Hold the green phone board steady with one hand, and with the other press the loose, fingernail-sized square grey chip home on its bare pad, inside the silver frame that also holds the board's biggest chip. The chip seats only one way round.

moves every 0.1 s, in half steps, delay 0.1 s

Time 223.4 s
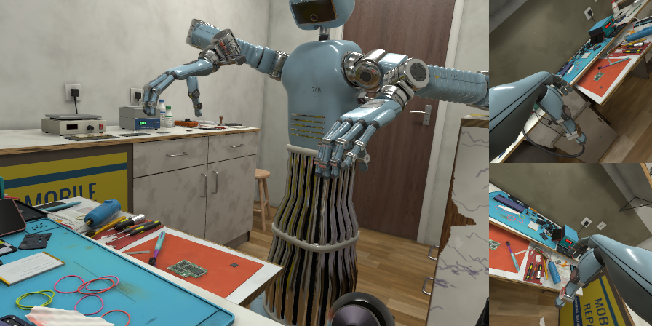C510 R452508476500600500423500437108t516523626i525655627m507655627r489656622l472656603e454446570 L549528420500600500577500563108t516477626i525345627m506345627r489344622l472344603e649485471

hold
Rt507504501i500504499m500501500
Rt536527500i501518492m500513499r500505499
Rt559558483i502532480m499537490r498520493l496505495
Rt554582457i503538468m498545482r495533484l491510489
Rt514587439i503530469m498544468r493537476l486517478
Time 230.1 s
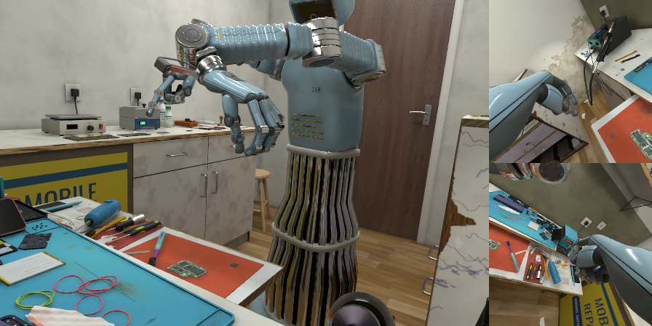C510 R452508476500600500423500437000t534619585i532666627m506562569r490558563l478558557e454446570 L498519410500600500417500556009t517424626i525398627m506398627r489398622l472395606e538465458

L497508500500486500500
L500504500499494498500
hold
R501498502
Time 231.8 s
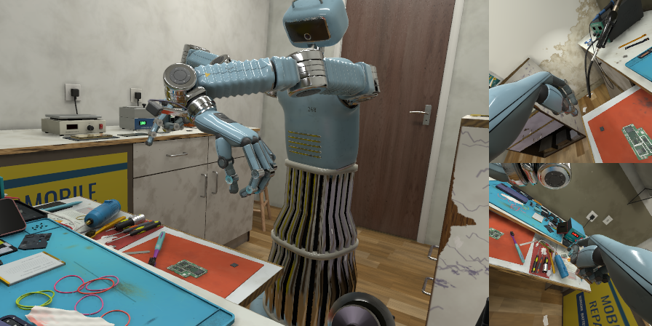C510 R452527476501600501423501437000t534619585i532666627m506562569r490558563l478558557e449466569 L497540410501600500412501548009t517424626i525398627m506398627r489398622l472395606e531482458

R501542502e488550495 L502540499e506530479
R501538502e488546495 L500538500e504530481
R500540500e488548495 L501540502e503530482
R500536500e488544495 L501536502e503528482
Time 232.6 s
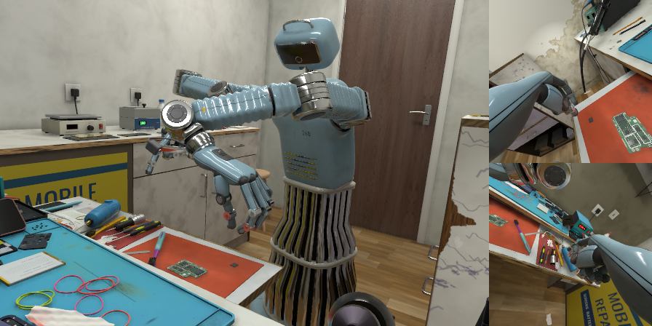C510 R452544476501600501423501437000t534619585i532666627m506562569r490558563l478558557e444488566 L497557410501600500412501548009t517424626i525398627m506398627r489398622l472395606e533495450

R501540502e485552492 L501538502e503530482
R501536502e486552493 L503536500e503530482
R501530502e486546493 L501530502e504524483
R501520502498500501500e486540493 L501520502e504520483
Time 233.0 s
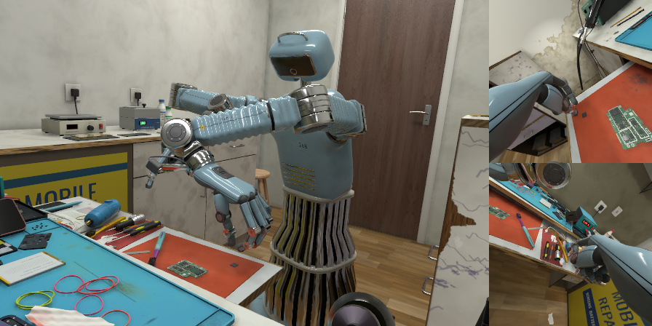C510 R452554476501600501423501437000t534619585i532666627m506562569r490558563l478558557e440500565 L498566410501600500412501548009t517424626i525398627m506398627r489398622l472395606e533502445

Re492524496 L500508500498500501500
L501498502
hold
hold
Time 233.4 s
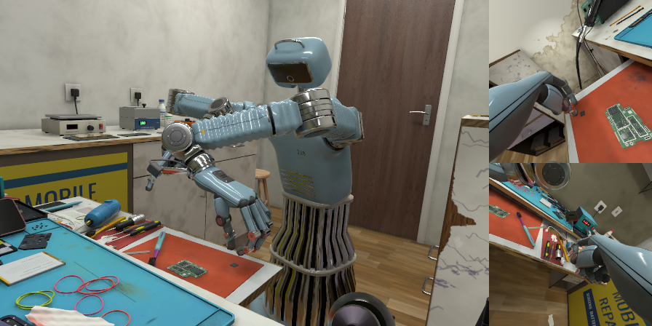C510 R452554477500600500423500437000t534619585i532666627m506562569r490558563l478558557e439505564 L498567410500600499412500548009t517424626i525398627m506398627r489398622l472395606e534504443

hold
hold
R501500502 L501504502500498500500
L501508502500496500500e493498504
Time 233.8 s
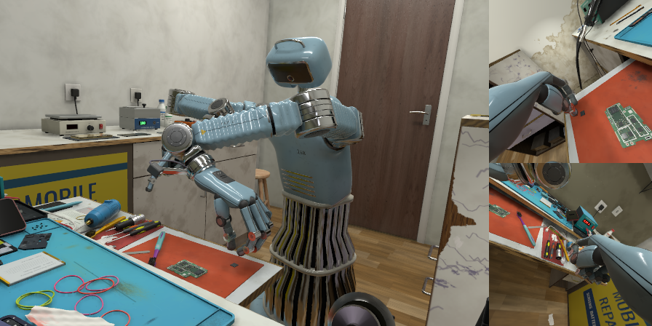C510 R452555477500600500423500437000t534619585i532666627m506562569r490558563l478558557e439505564 L498568410500600500412500548009t517424626i525398627m506398627r489398622l472395606e534504443

L501518502500492500500e488498508
L501522502501490502500e484502509
L503522503503490500500e488506508
L504520502500492500500e490506506
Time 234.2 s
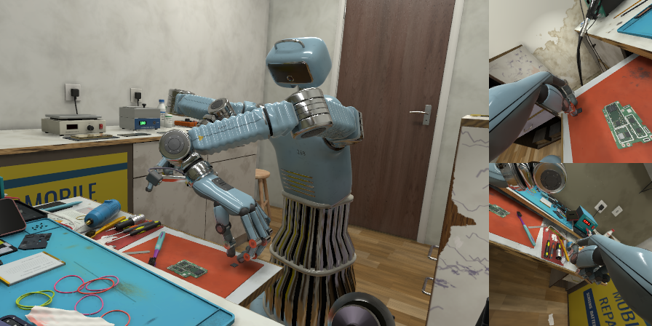C510 R452555477500600500423500437000t534619585i532666627m506562569r490558563l478558557e439505564 L498572411500600500410500543009t517424626i525398627m506398627r489398622l472395606e532504444

L503518500e490504503
L500512500e493500504
L501510502e491500502
L500512500e495498504
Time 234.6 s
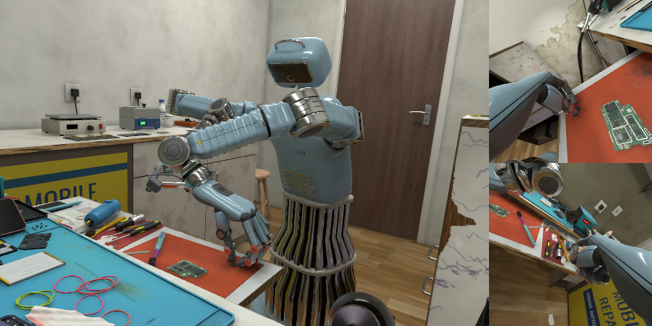C510 R452555477500600500423500437000t534619585i532666627m506562569r490558563l478558557e439505564 L498574411500600500408500540009t517423626i525398627m506398627r489398622l472395606e530504445

Li500501500
hold
Lt500500499
hold
L501510502
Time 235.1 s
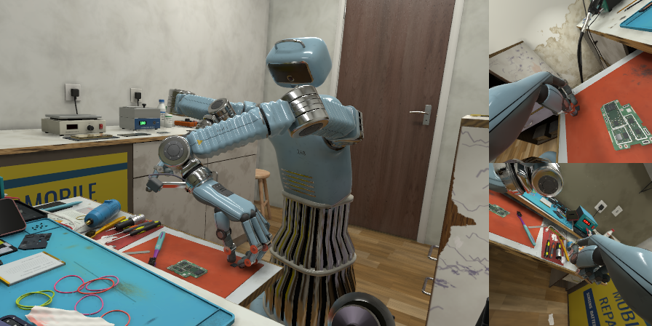C510 R452555477500600500423500437000t534619585i532666627m506562569r490558563l478558557e439505564 L498574411499600500408499540008t516423626i525399627m506398627r489398622l472395606e530503446

L501510502t500498499
Lt500496499
Lt501495498i500501501
Lt500497500i500505501m500505500r500505500l500505500
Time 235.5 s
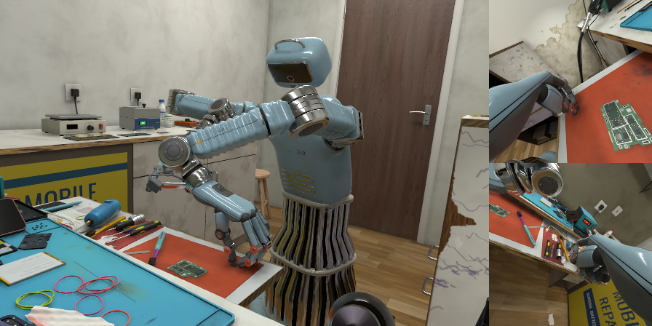C510 R452555477500600500423500437000t534619585i532666627m506562569r490558563l478558557e439505564 L498575411499600499408500540006t516421625i525399626m506399627r489398622l472395606e530503446

Lt500499501
L498508501i500505501m500504500r500505500l500505500
Li500505501m500504500r500505500l500505500e495498504
R500500500 L498508501t500498500
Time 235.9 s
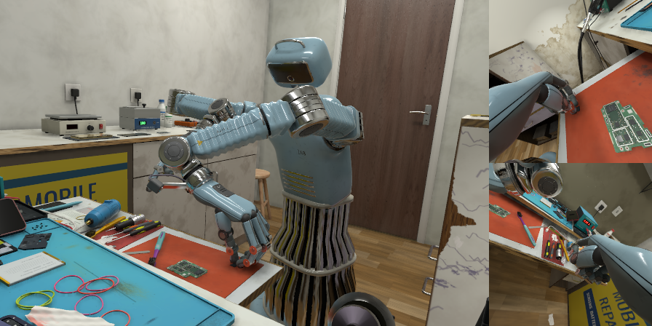C510 R453555477500600500423500437000t534619585i532666627m506562569r490558563l478558557e439505564 L499574410500600499408500540000t517419625i525404627m506404627r489403622l472400606e530503446

Lr500502500
hold
Lt500501500i499502500
Lt500499500i499503500
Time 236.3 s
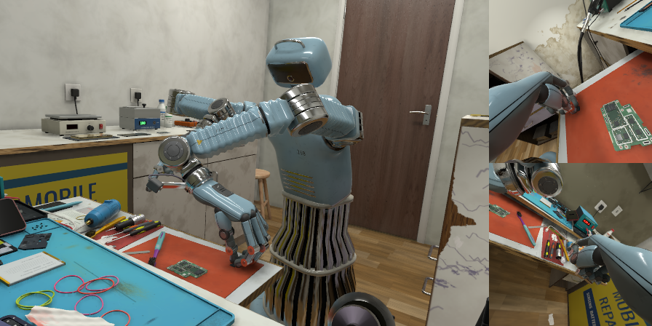C510 R452555477500600500422500437000t534619585i532666627m506562569r490558563l478558557e439505564 L498574411500600500408500540000t517418625i525406627m506406627r489406622l472403606e529503446

L501506502t500497499i499504499m500501500
L501500502e495492504
R500500500 L500486500l501502500
L500470503r500504500l501504500
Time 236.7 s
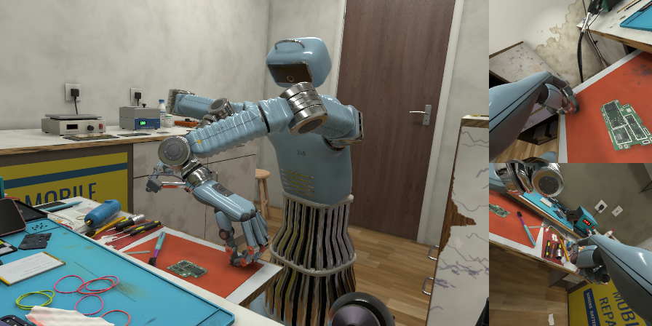C510 R452555477500600500423500437000t534619585i532666627m506562569r490558563l478558557e439505564 L498574411500600500408500540000t516417625i525407627m506406627r489406622l472403606e529502447

L501466502
L500474500l500502500
L500488500
hold
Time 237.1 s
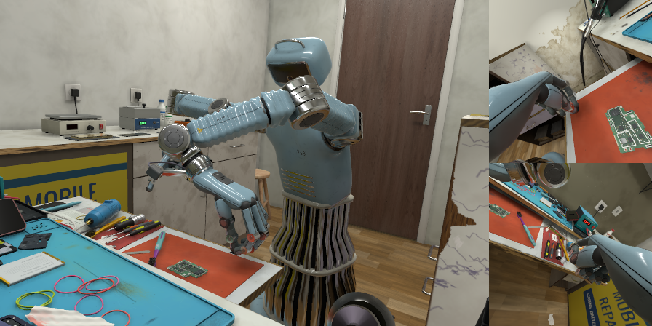C510 R452555477500600500423500437000t534619585i532666627m506562569r490558563l478558557e439505564 L498568411500600500408500540000t516417625i525407627m506406627r489410622l473407606e530498447

hold
L500500500500502500500
L500500500500506500500
R500500500 L497498500499514498500
L494498500499522498500
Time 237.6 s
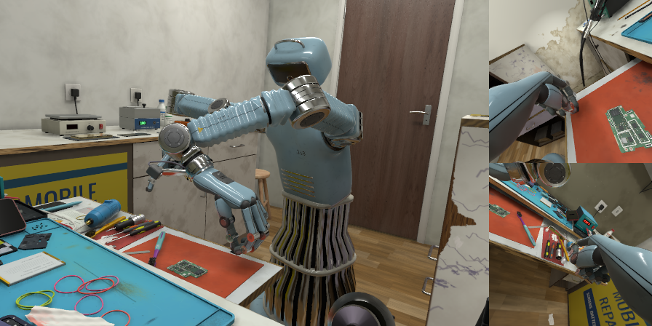C510 R452555477500600500423500437000t534619585i532666627m506562569r490558563l478558557e439505564 L498568411500600500409500542000t516417625i525407627m506406627r489410622l472407606e530498447

L493498498500530497500
L493498495499534496500
L492498496497536497500
L490496498499536498500
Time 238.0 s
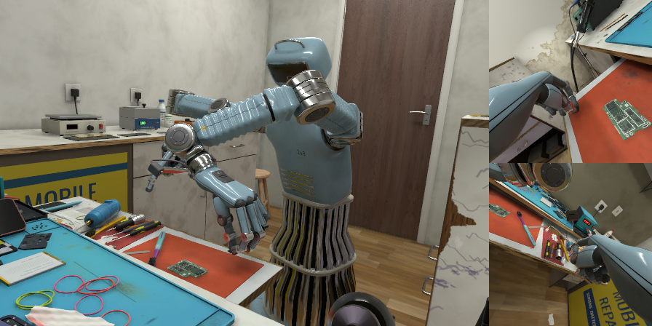C510 R452555477500600500423500437000t534619585i532666627m506562569r490558563l478558557e439505564 L497568410502600499420502561000t516417625i525407627m506406627r489410622l472407606e533495446

L492496496499536498500e525476495
L492498496498538501500e526476494
L492498496500538500500e530478493
L492496496500536500500
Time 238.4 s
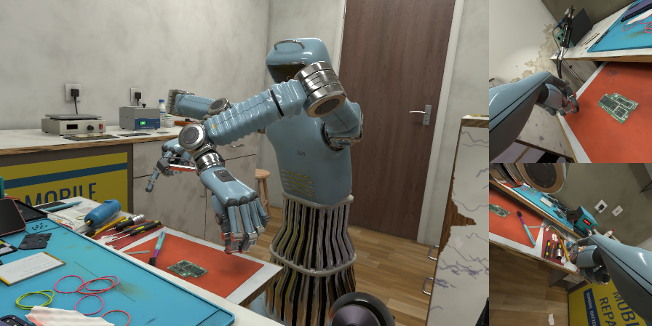C510 R452555477500600500423500437000t534619585i532666627m506562569r490558563l478558557e438505564 L494567409502600497441504581000t516417625i525407627m506406627r489410622l472407606e538490444

L493498498500536500500
L492500496500536500500
L492498496501536502500
L492496496501536502500
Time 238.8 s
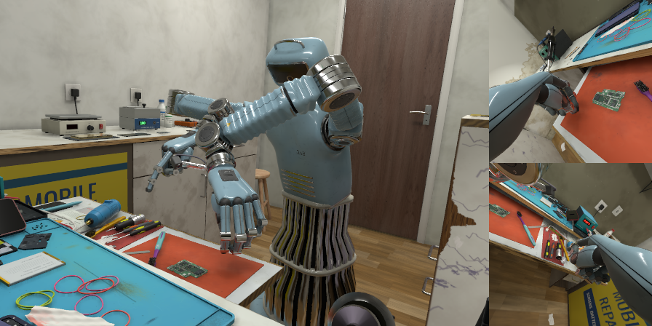C510 R452555477500600500423500437000t534619585i532666627m506562569r490558563l478558557e439505564 L492567408502600497467504594000t516417625i525407627m506406627r489410622l472407606e545487442

L492498496500536500500e536488493
L492500496500536500500e539488493
L492498496500536500500e545492491
L493498495500536500500e545496491
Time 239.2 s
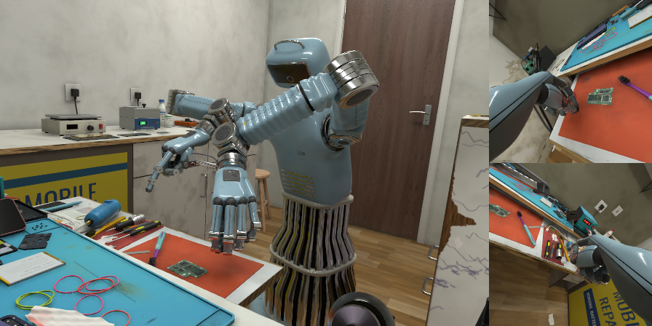C510 R452555477500600500423500437000t534619585i532666627m506562569r490558563l478558557e438505564 L490567407501600497494503600000t516417625i525407627m506406627r489410622l472407606e553485441

L493500495501536502500e548498491
L492500496501536502500
L493498498500536500500
L492500496498536501500e553516489
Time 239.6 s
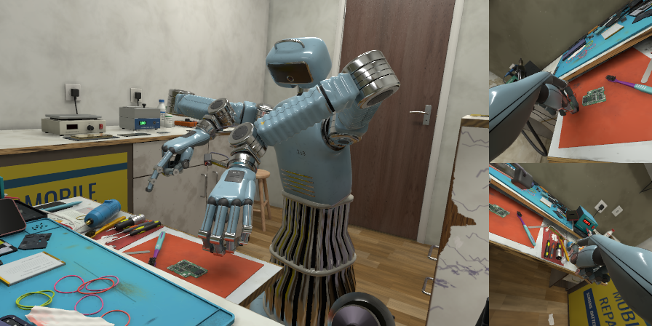C510 R452555477500600500423500437000t534619585i532666627m506562569r490558563l478558557e439505564 L488566406500600497523503597000t516417625i525407627m506406627r489410622l472407606e563484439

L492500496500538503500e555518490
L493500495501538502500e549510495
L493498495500536500500e543508498
R503500497 L493500495500536500500e536510499
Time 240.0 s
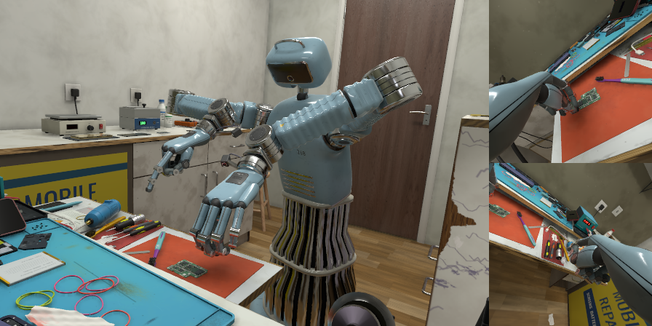C510 R452555477500600500423500437000t534619585i532666627m506562569r490558563l478558557e439505564 L486567406499600497550503587000t516417625i525407627m506406627r489410622l472407606e574487437

R508504485500496500500 L492500496501536502500e533504501
R517508470498490501500 L492498496501536502500e527506501
R527516448498484501500 L492500496501536502500e526510499
R536520428498478501500 L492502494501536502500e520510499
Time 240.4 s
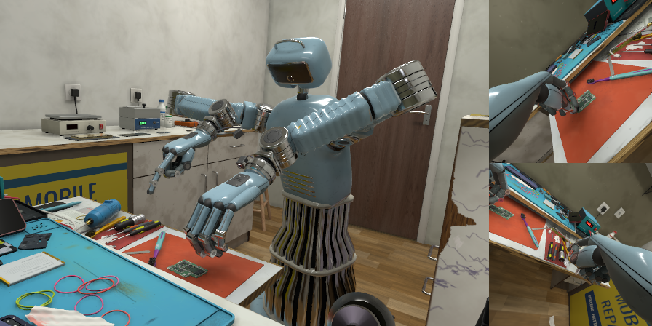C510 R454556473500600500425500434000t534619585i532666627m506562569r490558563l478558557e439506561 L484567405498600498572503569000t516417625i525407627m506406627r489410622l472407606e581488437

R542522417497474503500 L492502494500536500500e510506499
R542524417497474503500 L492502496500536500500e500500500
R537520429497478503500 L493500498501530502500e496496501
R529514444496482501500 L496498498500524500500
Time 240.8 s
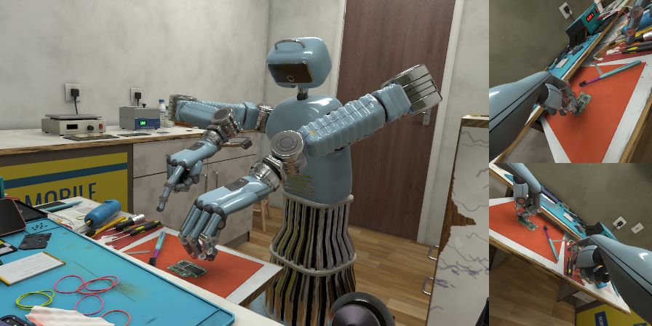C510 R463561456499600499438498422000t534619585i532666627m506562569r490558563l478558557e443510549 L483568404498600499588502547000t516417625i525407627m506406627r489410622l472407606e583490437

R524514451497484500500 L496500498500520500500e493496501
R526514447497484500500 L492498496498520501500
R532516439497482503500 L496502495500526500500
R534518435497480503500 L495502497500530500500
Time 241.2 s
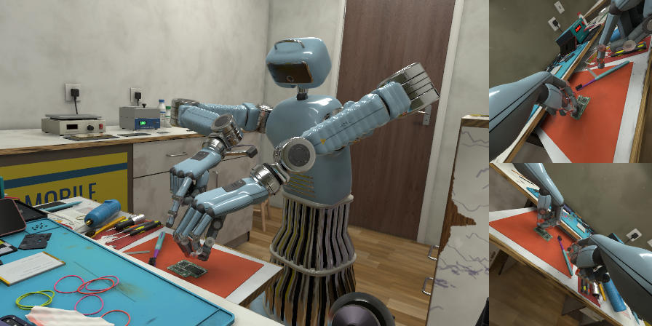C510 R469565443499600498449497414000t534619585i532666627m506562569r490558563l478558557e447513541 L481567403497600499595503531000t516417625i525407627m506406627r489410622l472407606e582490436

R532522439496480501500 L493502498500534500500
R525528450497484500500 L492500499500536500500
R515532469497490500500 L492500499498538501500
R507530486 L490500498500538503500
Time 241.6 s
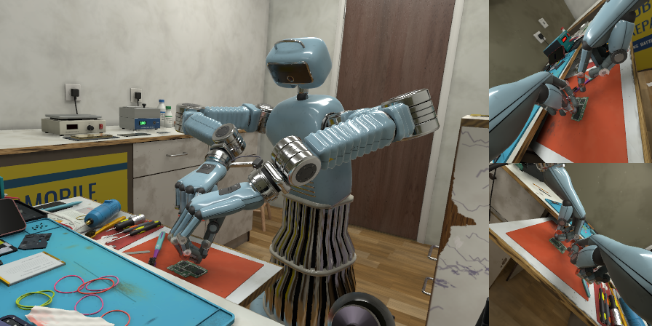C510 R475570430498600496461496408000t534619585i532666627m506562569r490558563l478558557e453517533 L480568402498600500600502507000t516417625i525407627m506406627r489410622l472407606e582502434

R502524499 L490500498501538502500
R501518502 L490502498500536500500e452550493
R500512500 L490502498499532498500e451548497
R498512501 L495504497499526498500e450536500
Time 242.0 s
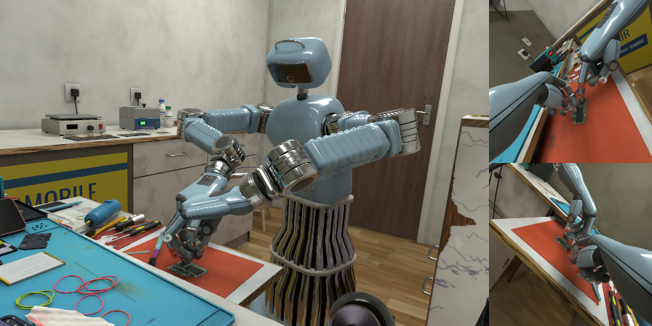C510 R476575428498600495463494407000t534619585i532667627m506562569r490558563l478558557e454520532 L478568402497600501597504478000t516417625i525407627m506406627r489410622l472407606e574512432

R498510501 L496502498500518500500
L499502498500508500500
hold
R500508503i499497502 L498498501
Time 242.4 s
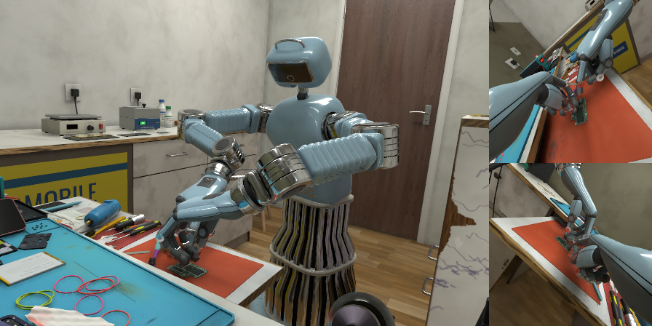C510 R476576428498600494463493407000t534619585i532668626m506562569r490558563l478558557e454521532 L477569401497600502593503464000t516417625i525407627m506406627r489410622l472407606e566518432

L498500501500500500500
L500500500
Ri500496502
Ri500495503
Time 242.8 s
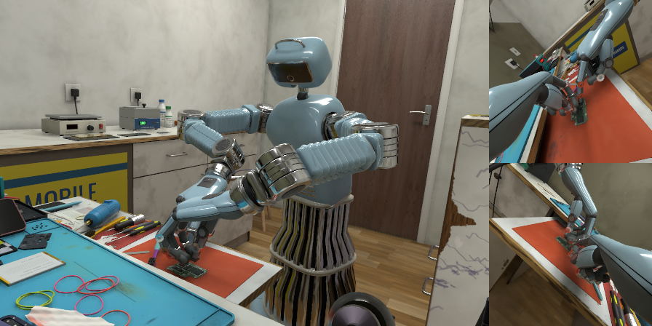C510 R476576428498600493463493407000t534619585i531669626m506562569r490558563l478558557e454521532 L477569401497600502593503464000t516417625i525407627m506406627r489410622l472407606e566518432

hold
Ri500495503 L499502498
L499506498
L499512498499500498500
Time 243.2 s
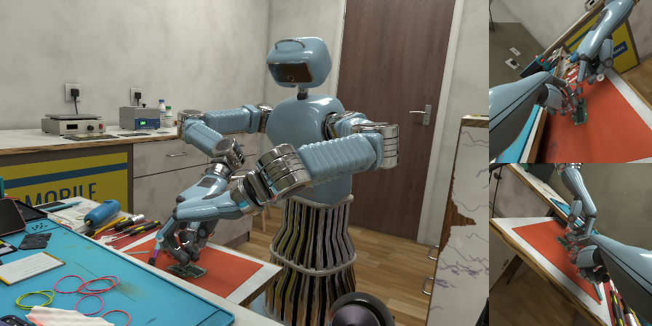C510 R476576428498600493463493407000t534619585i532668626m506562569r490558563l478558557e454521532 L477569401497600501593503464000t516417625i525407627m506406627r489410622l472407606e566518432

Ri500494503 L499518496
L499516496499500498500
Ri500494504 L499510498
hold
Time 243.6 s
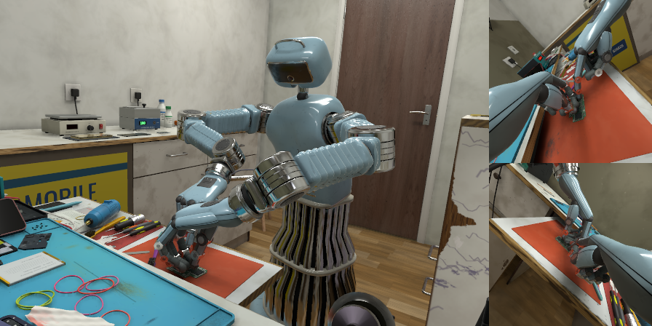C510 R476576428498600493463493407000t534619585i532667626m506562569r490558563l478558557e454522532 L477572400498600501593502464000t516417625i525407627m506406627r489410622l472407606e564519432

L500502500
Lt500499500i499500500m500499500r500497500l500497500
Lt500506501i500495500m500494500r500491500l500491500
Lt500507501i500491500m500492500r500489500l499488500
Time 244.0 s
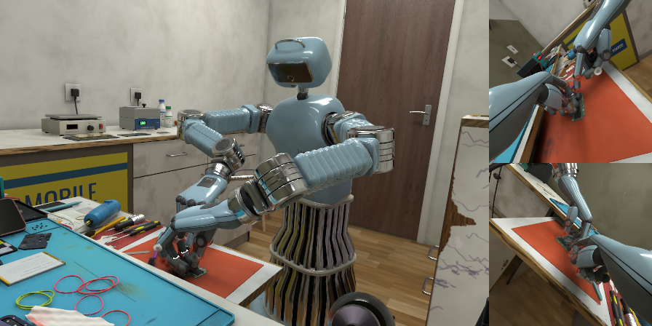C510 R476576428498600493463492408000t534619585i532667627m506562569r490558563l478558557e454521532 L476573400498600501593502464000t516417625i525407627m506406627r489409622l472406606e564520432

Lt500508501i500491500m500492500r500489500l500490500
Ri499493504 Lt500501500r500494500
Li500498500
Lt500499500
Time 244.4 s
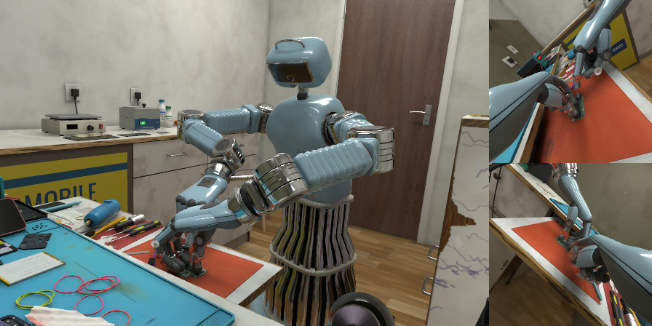C510 R476576428498600493463492408000t534619585i532667627m506562569r490558563l478558557e454521532 L476573400498600501593502464012t516425626i525397627m506397627r489397622l472394606e564520432

hold
Lt500504501
Lt500505500i500496500m500497500r500496500l500496500
Lt500506502i500495500m500495500r500495500l500494500
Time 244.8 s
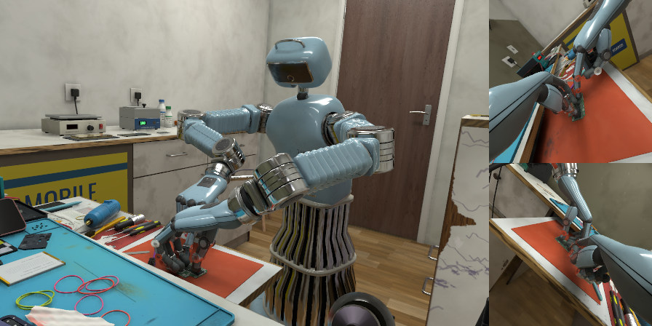C510 R476576428498600493463492408000t534619585i532667627m506562569r490558563l478558557e454521532 L476573400498600501593502464011t516424627i525397627m506397627r489396622l472394606e564520432

hold
Lt501499501l500498500
Lt500502500r500499500
L500500500t500501500
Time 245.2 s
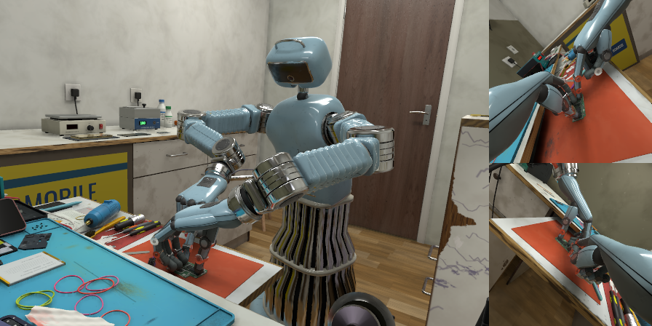C510 R476576428498600493463492407000t534619585i532667627m506562569r490558563l478558557e454521532 L476573400498600501593502464020t516429628i525392627m506392627r489392622l472388606e564520432

L498496501t500503500
L498488501t500501500
L498482501
L488482508501500502500
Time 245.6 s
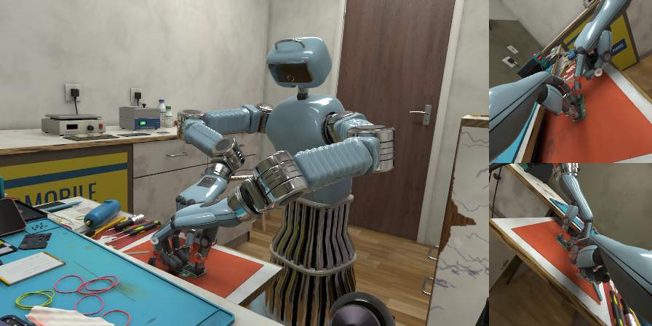C510 R476576428498600493463492407000t534619585i532667627m506562569r490558563l478558557e454521532 L476572400498600501593502464022t516431628i525392627m506392627r489391622l472388606e564519432

L479484512501500504500
L481490511501500504500
Ri500493504 L488496508503500503500
hold
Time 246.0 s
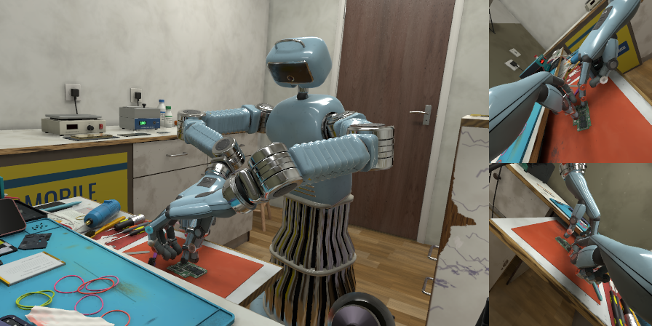C510 R476576428498600493463492408000t534619585i532667627m506562569r490558563l478558557e454521532 L473568402496600501593504464022t516430628i525392627m506392627r489391622l472388606e564518432

L498500501
hold
Ri499493504
hold
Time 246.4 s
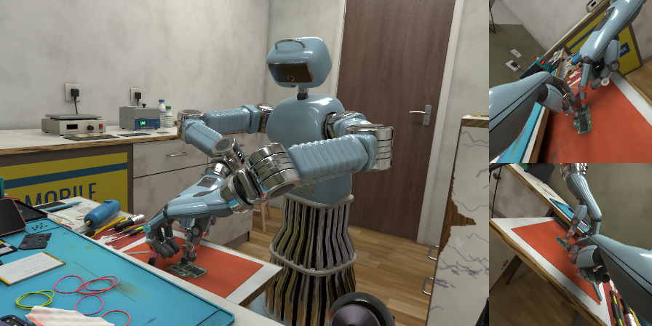C510 R476576428498600493463492408000t534619585i532667627m506562569r490558563l478558557e454521532 L472568403495600502593505464022t516430628i525392627m506392627r489391622l472388606e563519432

hold
L500504500
L500508500
L501514502
L501518502498502501500
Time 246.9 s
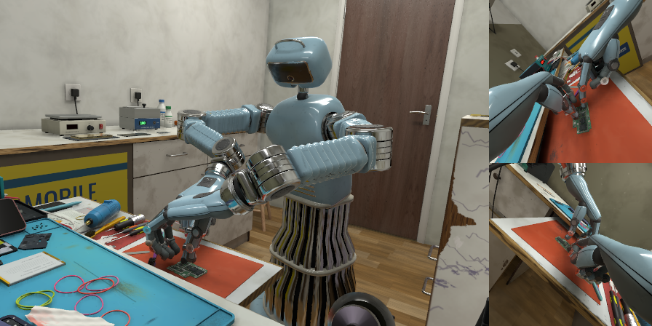C510 R476576428498600493463492408000t534619585i532667627m506562569r490558563l478558557e454521532 L472569403495600502593505464022t516430628i525392627m506392627r489391622l472388606e563519432

L500516500
L500512500
L500508500
hold
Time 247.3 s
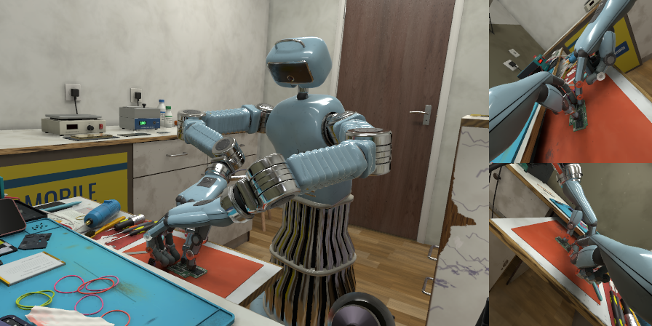C510 R476576428498600493463492408000t534619585i532667627m506562569r490558563l478558557e454521532 L472573403495600502593505463022t516430628i525392627m506392627r489391622l472388606e563521433

L500506500
hold
Ri499493503
hold
hold
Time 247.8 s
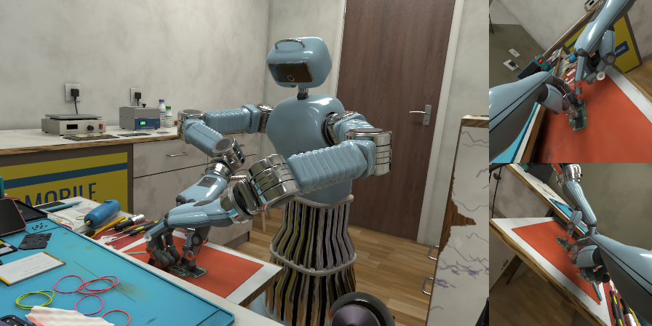C510 R476576428498600493463492408000t534619585i532666627m506562569r490558563l478558557e454521532 L472573403495600501593505463022t516430628i525392627m506392627r489391622l472388606e563521433

hold
Ri499493504
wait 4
Lt499501501
Ri499493505
hold
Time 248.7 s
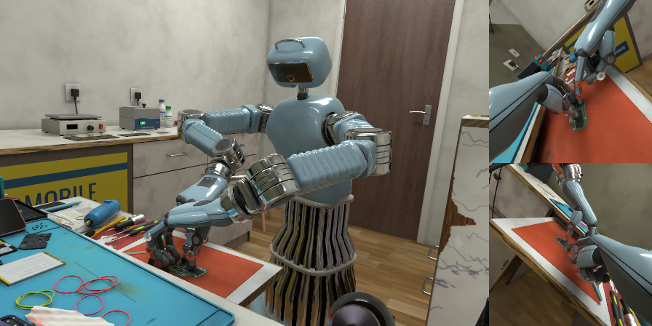C510 R476576428498600493463492407000t534619585i531666627m506562569r490558563l478558557e454521532 L472572403495600501593505463022t516430629i525392627m506392627r489391622l472388606e563521433

Ri500494504 L500506500
L500504500
L500502500
R500510503i500494503 L500498500
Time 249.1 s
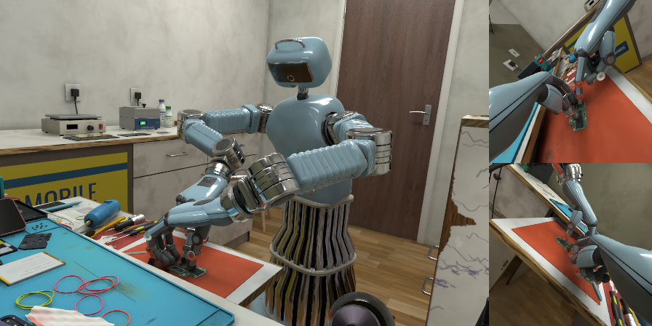C510 R476576428498600493463492408000t534619585i532666628m506562569r490558563l478558557e454521532 L472572403495600501593505463023t515431629i525392627m506392627r489391622l472388606e563521433

L500496500t500499500
Ri499495503
L497500500
hold
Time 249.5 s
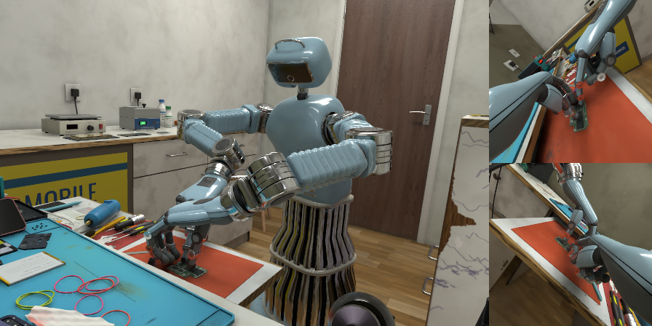C510 R476576428498600493463492408000t534619585i532666627m506562569r490558563l478558557e454521532 L472572403495600501593505463022t515430629i525392627m506392627r489391622l472388606e563521432

L498504501
L500508500
L500510500
Ri500495503
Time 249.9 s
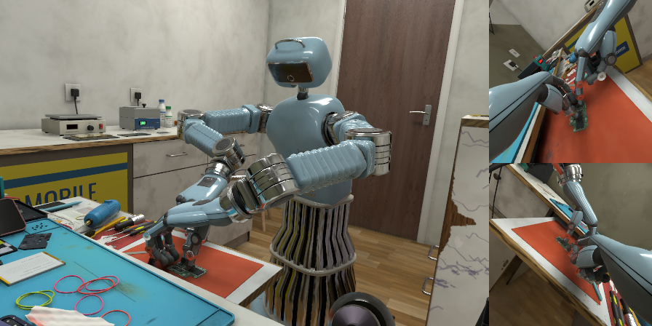C510 R476576428498600493463492407000t534619585i532667628m506562569r490558563l478558557e454521532 L472572403495600502593506463022t516430629i525392627m506392627r489391622l472388606e563521433

L500510500t501500500
hold
hold
Lt500501499
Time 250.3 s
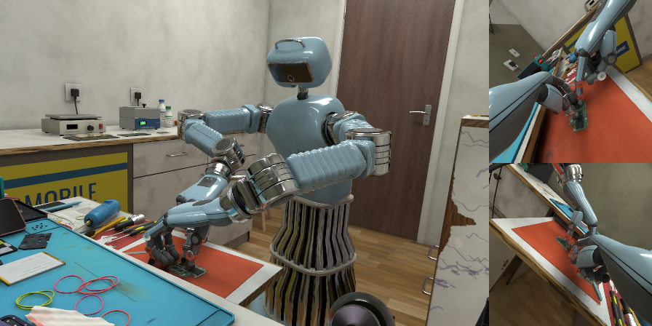C510 R476576428498600493463492407000t534619585i532667627m506562569r490558563l478558557e454521532 L472572403495600501593505463021t516429628i525392627m506392627r489391622l472388606e563521433

Ri500495502
hold
Lt500502500
Lt500502501
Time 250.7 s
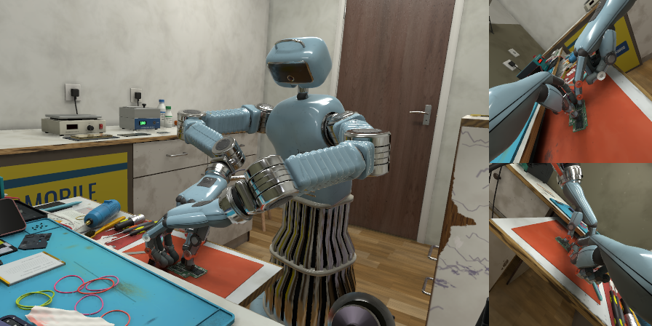C510 R476576428498600493463493407000t534619585i532667627m506562569r490558563l478558557e454521532 L472573403495600501593505463021t516429627i525392627m506392627r489391622l472388606e563521433

Lt500503501
Ri499494503
Lt500502501
Ri499494504
Ri499494504
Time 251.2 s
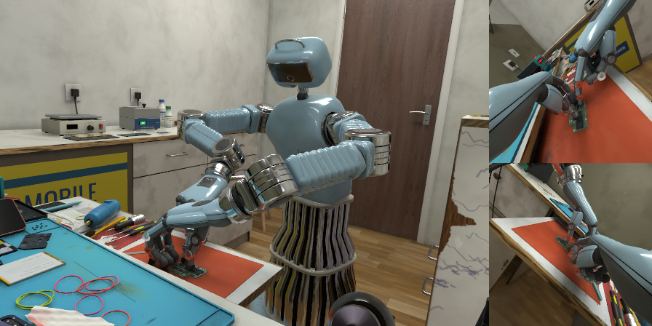C510 R476576428498600493463493407000t534619585i532666627m506562569r490558563l478558557e454521532 L472573403495600501593505463022t516430628i525392627m506392627r489391622l472388606e563521433

hold
Ri499495503
L502512499t501501500
Ri500495503 L503518500500506500500
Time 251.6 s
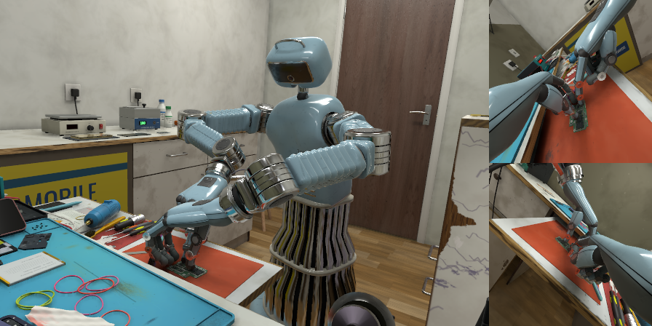C510 R476576428498600493463492407000t534619585i531666627m506562569r490558563l478558557e454521532 L472572403495600501593505463022t516430629i525392627m506392627r489391622l472388606e563521433

L503522503500512500500
L501528502502510499500
L503532500502506499500
L503538500
